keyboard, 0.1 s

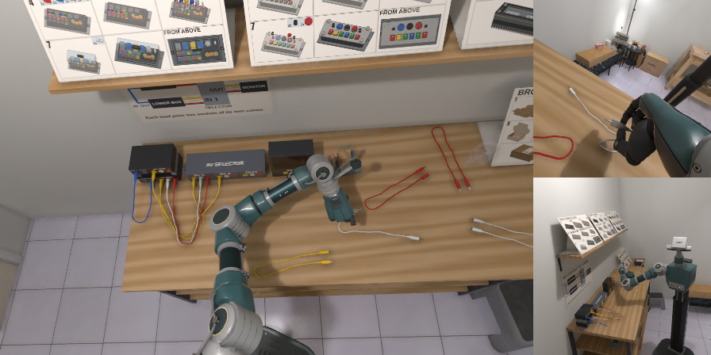R 164 1157 387, 34 94 7, 22 0 -98, 1, tips 17 34 106, 19 56 108, 6 45 63, -10 43 56, -22 42 51. Base. Camera 1276, -9 91 42, 100 10 0

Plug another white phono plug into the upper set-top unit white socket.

> x1 B 27 11 0.0
